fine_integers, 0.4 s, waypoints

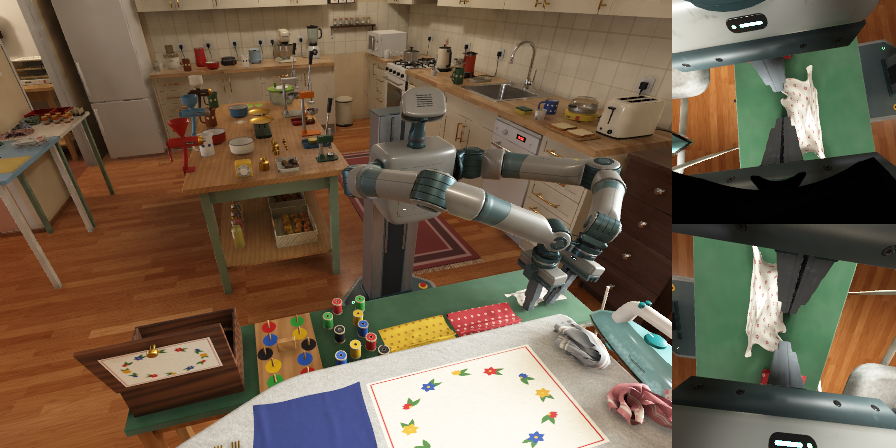R 624 116 813, 0 1 -100, 100 -1 0, 0. L 623 194 816, 0 -35 -94, -100 1 0, 2. Base. Camera 1226 -654 1633, -81 23 -54, 29 96 -3
62361,11616,81323,-22328,-22006,-57,0,62290,19374,81637,20129,-20355,3687,169,0,0,0

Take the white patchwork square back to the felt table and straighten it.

62426,11650,81032,-22357,-22013,-86,104,62304,19427,81852,20129,-20356,3701,20,4,3,1
